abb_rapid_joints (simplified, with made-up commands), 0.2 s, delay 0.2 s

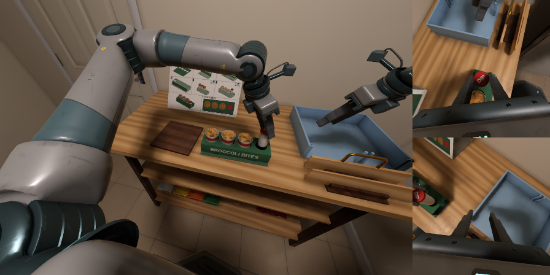R joints 100 45 -81 100 -88 80 17, 684 -191 157, 33 27 -90, 64 -77 0, 50. L joints 110 30 -96 115 -86 63 31, 577 -2 131, 25 -37 -89, -82 -57 0, 43. Torso joints 628. Camera 131 34 459, 66 31 -68, 42 -91 0
T_ROB_R: MoveAbsJ [100.0,44.6,-81.0,100.3,-87.6,80.2,17.4], v10, fine, tool0;
T_ROB_R: g_MoveTo 49.8;
T_ROB_L: MoveAbsJ [110.1,30.0,-95.9,114.6,-86.2,63.2,31.5], v10, fine, tool0;
T_ROB_L: g_MoveTo 43.4;
Set_torso [628.3];

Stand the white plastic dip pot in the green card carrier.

T_ROB_R: MoveAbsJ [99.9,44.6,-81.0,100.3,-87.7,80.1,17.4], v10, fine, tool0;
T_ROB_L: MoveAbsJ [106.9,30.3,-99.0,116.6,-91.9,60.2,33.7], v150, fine, tool0;
T_ROB_L: g_MoveTo 39.8;
